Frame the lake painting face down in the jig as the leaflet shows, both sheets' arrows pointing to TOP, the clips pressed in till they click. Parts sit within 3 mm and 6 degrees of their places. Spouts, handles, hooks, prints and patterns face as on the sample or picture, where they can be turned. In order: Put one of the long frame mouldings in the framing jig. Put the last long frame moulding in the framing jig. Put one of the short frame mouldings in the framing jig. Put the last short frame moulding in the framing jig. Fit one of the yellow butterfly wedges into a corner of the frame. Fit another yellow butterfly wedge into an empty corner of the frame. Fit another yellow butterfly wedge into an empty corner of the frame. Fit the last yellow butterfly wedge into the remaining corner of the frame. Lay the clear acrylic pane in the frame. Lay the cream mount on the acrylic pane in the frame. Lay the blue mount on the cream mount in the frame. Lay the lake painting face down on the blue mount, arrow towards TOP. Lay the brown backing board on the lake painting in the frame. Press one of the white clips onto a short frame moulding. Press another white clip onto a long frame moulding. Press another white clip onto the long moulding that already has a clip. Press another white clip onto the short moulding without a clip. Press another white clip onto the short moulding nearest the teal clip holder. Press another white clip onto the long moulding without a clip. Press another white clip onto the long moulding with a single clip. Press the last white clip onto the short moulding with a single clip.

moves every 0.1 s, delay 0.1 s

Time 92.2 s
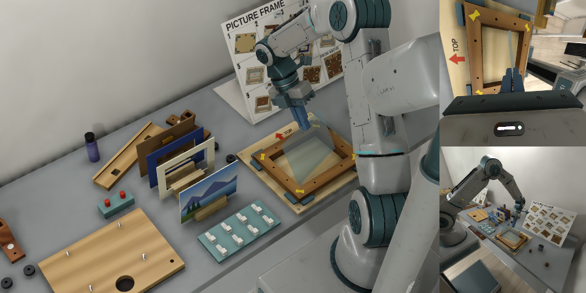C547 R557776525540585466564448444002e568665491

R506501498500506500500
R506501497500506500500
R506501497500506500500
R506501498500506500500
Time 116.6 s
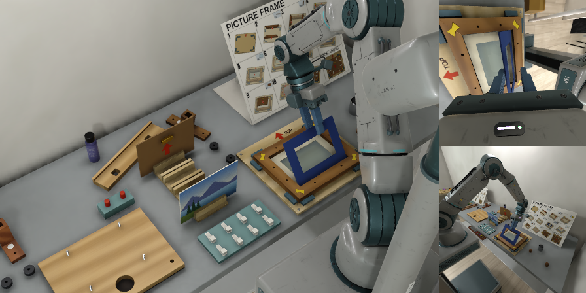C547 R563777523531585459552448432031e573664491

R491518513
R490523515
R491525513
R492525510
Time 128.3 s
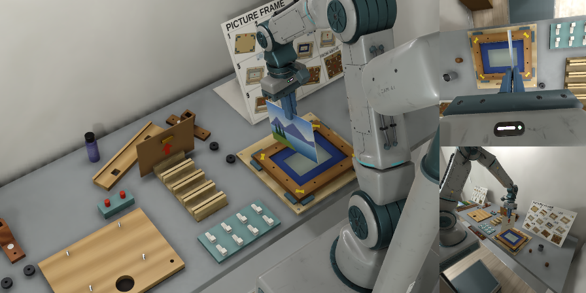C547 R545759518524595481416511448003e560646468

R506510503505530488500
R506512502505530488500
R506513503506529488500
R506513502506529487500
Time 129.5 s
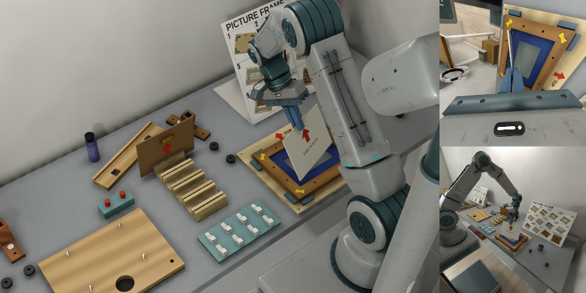C547 R552772521542585468433552552003e542661478

hold
hold
hold
R501507499500501499500
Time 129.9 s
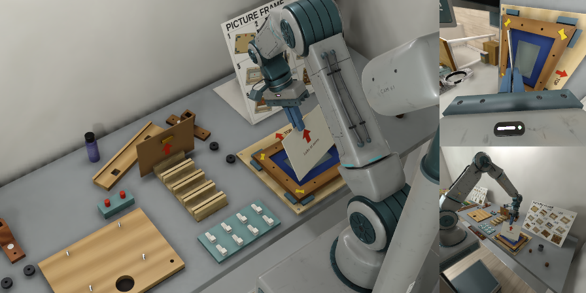C547 R552772521541585468433552553003e542660478

R502512499500502499500
R503511499499504499500
R504505499500505500500
R505501498500506500500
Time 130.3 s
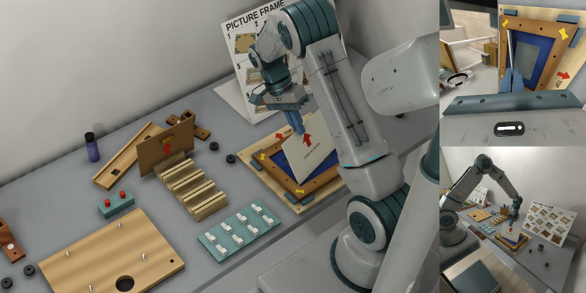C547 R553776520541585466436553556003e542663480

R505500498501506501500
R505500499500506500500
R505500499500506500500
R505500499500506500500
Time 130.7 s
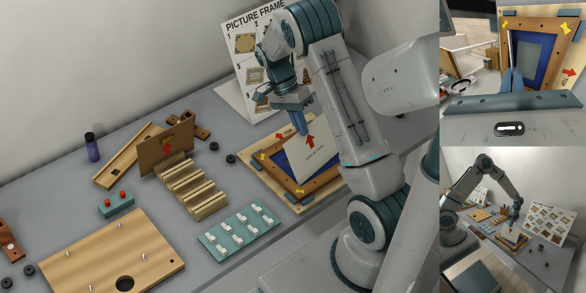C547 R555776520538585463441553561003e543663480

R505500498500506500500
R505500498500505500500
R505500498500505500500
R505500499500506500500
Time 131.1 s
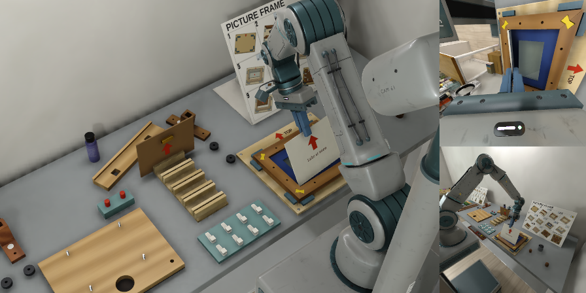C547 R557776519535585460446553565003e545663481

R504500499500506500500
R502500499
hold
hold
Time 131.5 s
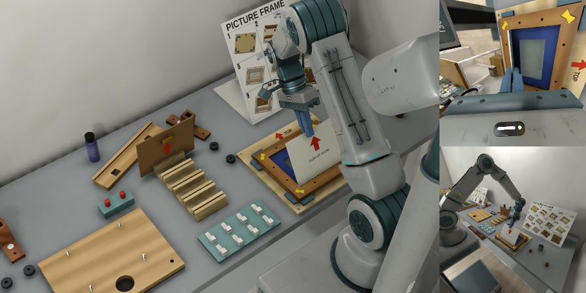C547 R558776519532585459449553568003e546663482

hold
R500500500500500500528
hold
hold
hold
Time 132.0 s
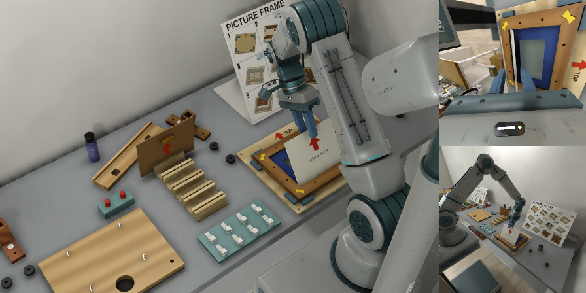C547 R558776519532585459449553568031e546663482

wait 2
R500501501
R496507506
R492515511
R490522514
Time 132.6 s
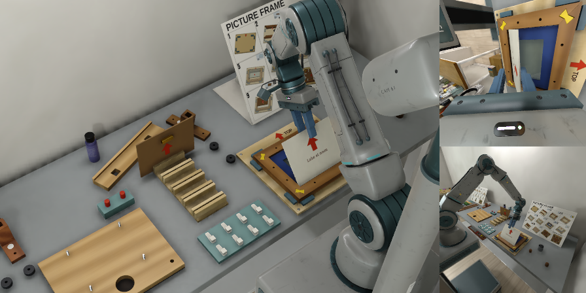C547 R556779521533585459449553568031e544665484

R490525514
R491526512
R493525509
R495522507
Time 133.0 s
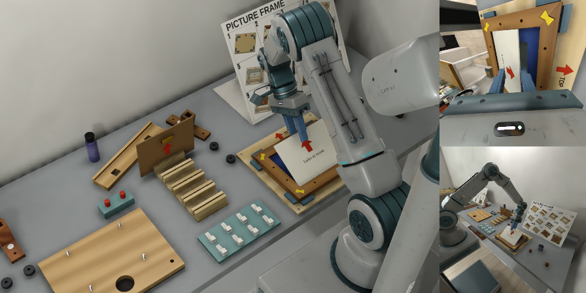C547 R553789526533585458449553568031e541674490

R497518505
R497511505
R497505504
R497501505
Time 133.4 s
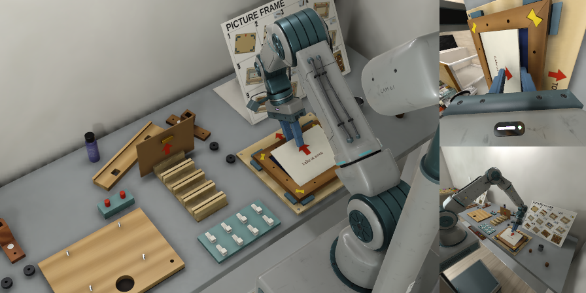C547 R551794528533585458449553568031e540679492

R497500504
R497499504
R496498504
R496491505
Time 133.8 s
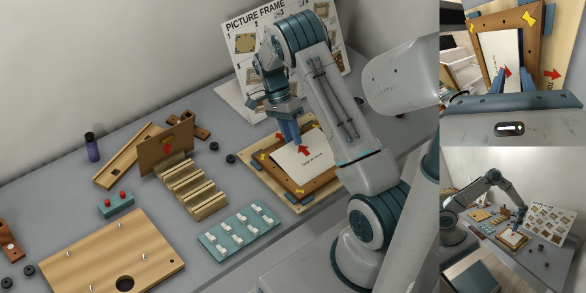C547 R550794529532585458449553568031e540680493

R497483504
R498477503
R500477501
R500485500
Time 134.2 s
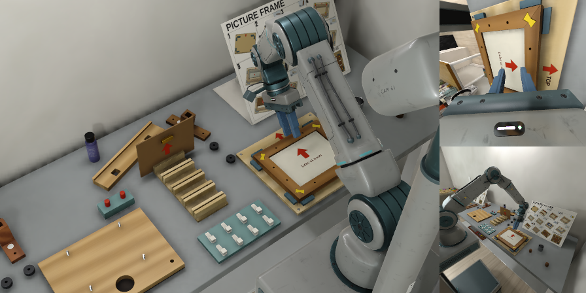C547 R549786531532585459449552568031e541676490

hold
hold
hold
R490496499501500501492
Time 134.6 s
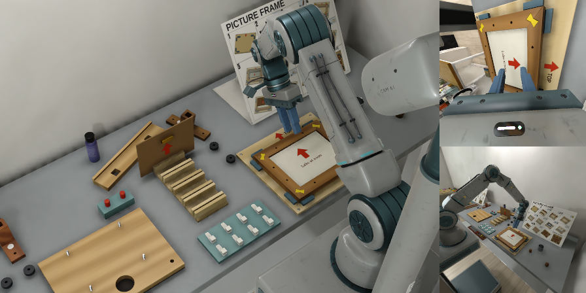C547 R549784530532585459449553568031e541675490

R479491497503500502500
R464485495505500504500
R456482494506500505500
R449480493507500506500
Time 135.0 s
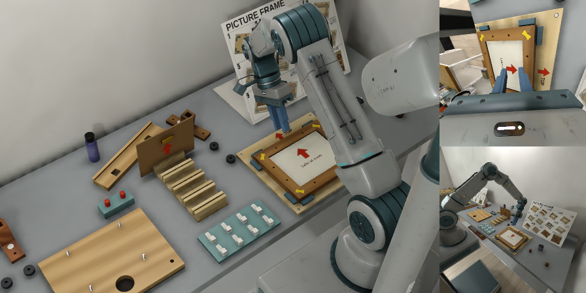C547 R537779529528589464447546571023e538670485

R447480493508500506500
R446480492508500507500
R446481493508500507500
R446482493508500506500
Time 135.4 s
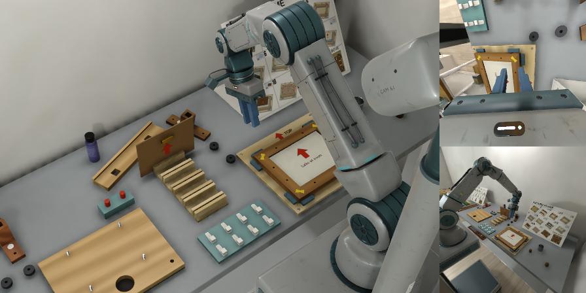C547 R516771526520594474443533575023e534664476

R445483493508500506500e491492483
R444484492508500506500
R444485493508500507500
R444487492509500507500
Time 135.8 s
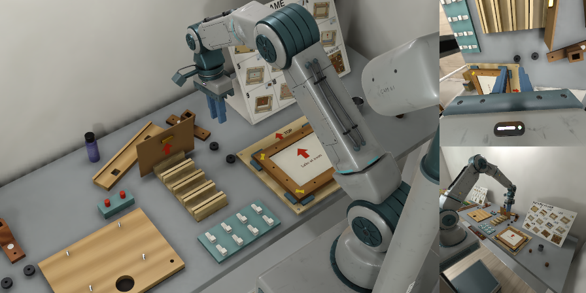C547 R493765523512598485441520578023e529662469

R444488493509500507500
R446488493508500507500
R448490494507500506500
R458492495506500505500
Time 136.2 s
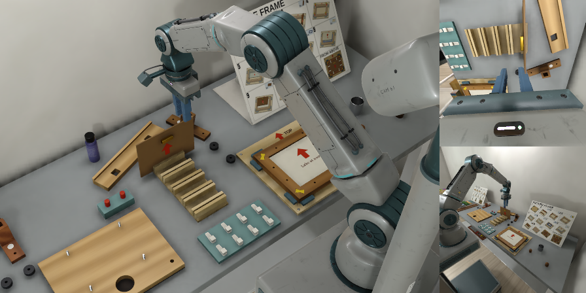C547 R472760520503600496440506580023e523663463

R470494496505500504500
R485496498
hold
hold
